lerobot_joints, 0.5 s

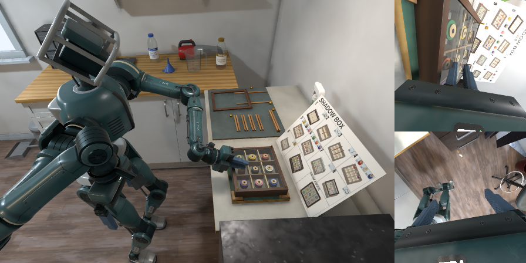R joints 168 79 -133 116 -62 115 -142, 300 -379 309, 0 1 -100, 0 -100 -1, 110. L joints 78 3 -101 79 14 -84 13, 615 -21 85, 89 17 -42, 41 8 91, 14. Torso joints 439. Base. Camera 570 -660 834, -16 73 -67, 98 17 -5
{"right_j1.pos": 168.4, "right_j2.pos": 79.2, "right_j3.pos": -133.3, "right_j4.pos": 116.3, "right_j5.pos": -62.4, "right_j6.pos": 114.9, "right_j7.pos": -142.0, "right_grip.pos": 100, "left_j1.pos": 78.0, "left_j2.pos": 2.9, "left_j3.pos": -101.1, "left_j4.pos": 79.2, "left_j5.pos": 14.1, "left_j6.pos": -83.9, "left_j7.pos": 12.5, "left_grip.pos": 13, "t1.pos": 438.9, "forward.pos": 0.0, "left.pos": 0.0, "turn_left.pos": 0.0}

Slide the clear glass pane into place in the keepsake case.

{"right_j1.pos": 168.4, "right_j2.pos": 79.1, "right_j3.pos": -133.3, "right_j4.pos": 116.3, "right_j5.pos": -62.4, "right_j6.pos": 114.9, "right_j7.pos": -141.9, "right_grip.pos": 100, "left_j1.pos": 79.2, "left_j2.pos": 4.7, "left_j3.pos": -99.9, "left_j4.pos": 82.0, "left_j5.pos": 15.3, "left_j6.pos": -84.9, "left_j7.pos": 11.4, "left_grip.pos": 13, "t1.pos": 439.0, "forward.pos": 0.0, "left.pos": 0.0, "turn_left.pos": 0.0}
